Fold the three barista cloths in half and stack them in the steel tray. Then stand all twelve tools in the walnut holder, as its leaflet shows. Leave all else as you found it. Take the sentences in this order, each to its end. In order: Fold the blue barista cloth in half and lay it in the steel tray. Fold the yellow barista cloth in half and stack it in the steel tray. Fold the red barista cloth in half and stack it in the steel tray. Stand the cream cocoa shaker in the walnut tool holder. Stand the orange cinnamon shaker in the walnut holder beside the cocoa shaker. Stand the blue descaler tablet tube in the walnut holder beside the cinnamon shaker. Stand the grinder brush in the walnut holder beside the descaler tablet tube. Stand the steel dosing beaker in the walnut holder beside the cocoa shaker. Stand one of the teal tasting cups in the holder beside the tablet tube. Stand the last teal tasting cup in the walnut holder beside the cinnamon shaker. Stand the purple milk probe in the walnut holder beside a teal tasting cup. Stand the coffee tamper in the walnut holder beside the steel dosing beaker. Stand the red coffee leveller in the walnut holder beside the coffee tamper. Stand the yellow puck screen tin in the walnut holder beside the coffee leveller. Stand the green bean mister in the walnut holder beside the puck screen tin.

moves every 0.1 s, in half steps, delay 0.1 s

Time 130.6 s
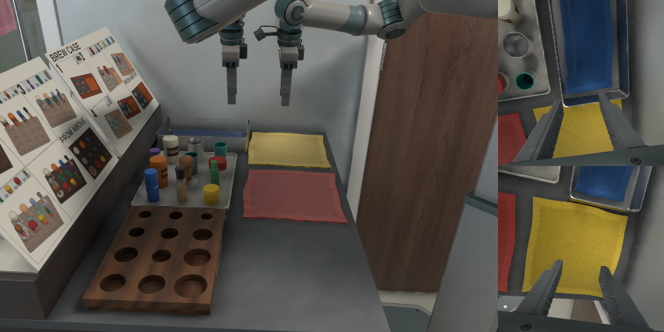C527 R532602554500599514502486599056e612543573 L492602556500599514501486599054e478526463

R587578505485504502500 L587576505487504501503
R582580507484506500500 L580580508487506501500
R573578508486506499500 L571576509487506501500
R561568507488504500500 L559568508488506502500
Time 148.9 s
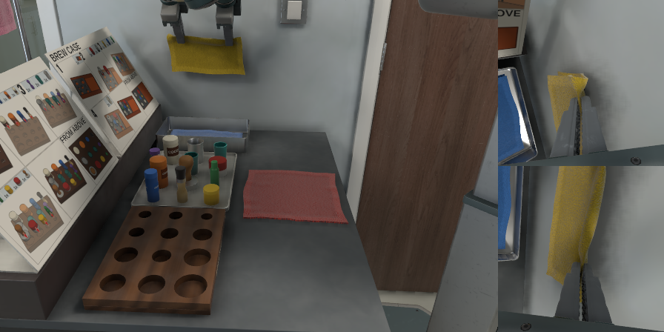C527 R485565597504579561504439579005e567503557 L445564599504579561505439579004e476510478

R504506500e494502494 L504506500e507506512
R504518500e494516494 L504518500e506520511
R504536500e494534494 L504534498e506536511
R504550498e495550491 L504548498e506550511
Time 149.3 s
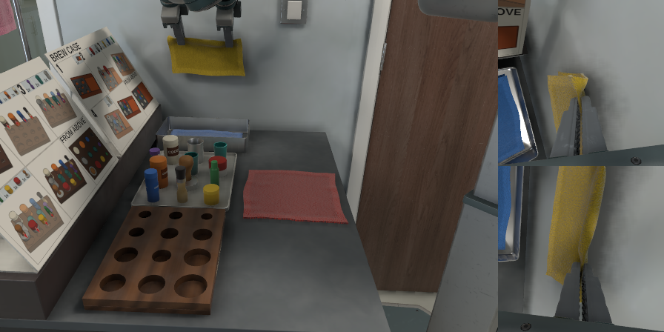C527 R485568597504579561504439579005e567506558 L445567599504579561505439579004e476513478

R504562498e494560489 L504562498e509560511
R505566497e495564487 L504566498e509562511
R506562499e494560489 L504562500e509560511
R506558499e495558491 L504558500e509558511
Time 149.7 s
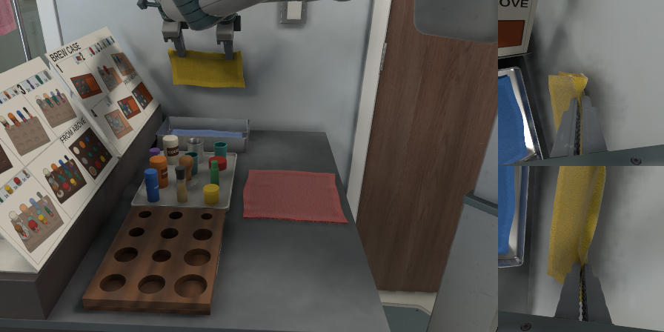C527 R485579596504579561504439579005e567516557 L445578599504579561504439579004e477523478

R504554500e495556491 L504554500e506556511
R504556500e495556491 L504554498e506558511
R504556500e494558489 L504554498e506558511
R504556498e495556491 L504554498e506558511
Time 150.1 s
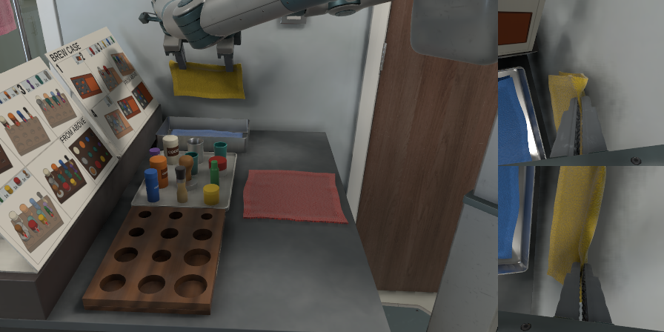C527 R485589597504579561504439579005e567526557 L445588599504579561505439579004e477533479

R504554498e495556491 L504554498e506556511
R504554500e495556491 L504554498e505556509
R504550500e496556493 L504550498e505554509
R504542500e495552496 L504542498e502552508
